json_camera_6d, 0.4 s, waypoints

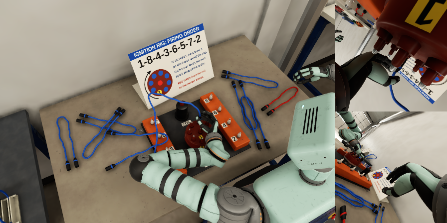R 572 -137 1089, -67 36 65, -74 -40 -54, 22, tips 13 22 105, 20 57 106, 5 57 105. L 140 19 1057, -65 -64 40, -74 42 -52, 22, tips 12 -22 104, 20 -57 105, 5 -57 105. Base. Camera 1052, -3 -56 -83
{"right": {"position": [0.572, -0.137, 1.089], "rotation": [-0.070, 0.844, -0.532, -0.741, -0.401, -0.538], "gripper": 0.022, "thumb": [0.013, 0.022, 0.105], "index": [0.020, 0.057, 0.106], "middle": [0.005, 0.057, 0.105]}, "left": {"position": [0.140, 0.019, 1.057], "rotation": [-0.168, 0.637, 0.753, -0.738, 0.425, -0.524], "gripper": 0.022, "thumb": [0.012, -0.022, 0.104], "index": [0.020, -0.057, 0.105], "middle": [0.005, -0.057, 0.105]}, "base": [0.000, 0.000, 0.000]}

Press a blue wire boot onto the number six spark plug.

{"right": {"position": [0.572, -0.136, 1.091], "rotation": [-0.070, 0.844, -0.532, -0.741, -0.401, -0.539], "gripper": 0.022, "thumb": [0.013, 0.022, 0.105], "index": [0.020, 0.056, 0.106], "middle": [0.005, 0.057, 0.105]}, "left": {"position": [0.141, 0.020, 1.058], "rotation": [-0.168, 0.636, 0.753, -0.738, 0.425, -0.524], "gripper": 0.022, "thumb": [0.012, -0.022, 0.104], "index": [0.020, -0.057, 0.105], "middle": [0.006, -0.058, 0.105]}, "base": [0.000, 0.000, 0.000]}
